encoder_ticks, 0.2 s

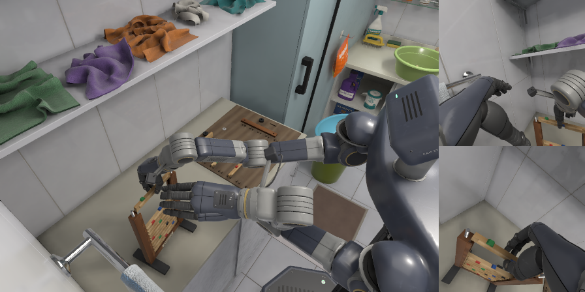R joints -8 82 -37 49 15 -94 51, 681 -10 1126, 3 9 -100, 95 -32 0, 10, tips 15 31 124, 24 56 126, 6 57 125, -11 42 56, -22 41 51. L joints -38 76 24 118 -33 -104 2, 511 125 1321, 62 -34 -71, -78 -34 -52, 96, tips 15 12 123, 21 -106 124, 4 -106 125, -13 -107 122, -28 -104 102. Torso joints 609. Base. Camera 379 486 1852, 13 -70 -70, -98 -18 0
1953,2977,1631,2604,2217,980,2634,10,15,31,124,24,56,126,6,57,125,-11,42,56,-22,41,51,1613,2914,2324,3388,1677,869,2072,96,15,12,123,21,-106,124,4,-106,125,-13,-107,122,-28,-104,102,609,0,0,2048

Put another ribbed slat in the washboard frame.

1945,2980,1620,2588,2209,979,2628,0,16,43,120,22,49,124,6,52,123,-11,43,56,-22,41,51,1612,2914,2323,3388,1676,869,2072,96,15,12,123,21,-106,124,4,-106,125,-13,-107,122,-28,-104,102,609,0,0,2048
